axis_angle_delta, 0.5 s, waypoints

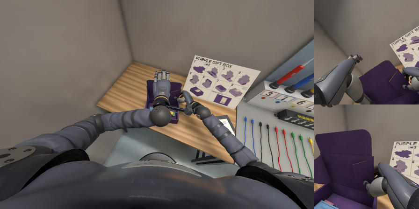R 539 -82 132, 29 67 -68, 93 -4 36, 0, tips 16 47 119, 19 63 126, 4 61 125, -11 59 122, -28 59 109. L 469 -4 298, 58 1 -81, -81 -2 -58, 96, tips 15 36 106, 21 -130 107, 4 -131 108, -13 -131 105, -30 -124 84. Base. Head 5 59. Camera 118 6 723, 52 4 -86, 9 -100 0

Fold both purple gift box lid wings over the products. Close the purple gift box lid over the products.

right position: 0.0 0.0 -0.6; rotation: -0.41 0.73 -0.54 0.1; thumb: 0.1 2.3 -1.3; index: 0.1 -1.8 -0.6; middle: 0.1 -1.0 -0.4; ring: 0.0 -0.3 -0.1
left position: 6.0 1.7 -2.1; rotation: 0.05 0.83 -0.56 4.1; thumb: -0.1 0.0 0.0; index: 0.0 -0.1 0.1; middle: 0.0 0.0 0.0; ring: 0.0 0.0 0.0; little: 0.0 -0.1 -0.1
base: 0.0 0.0 0.0
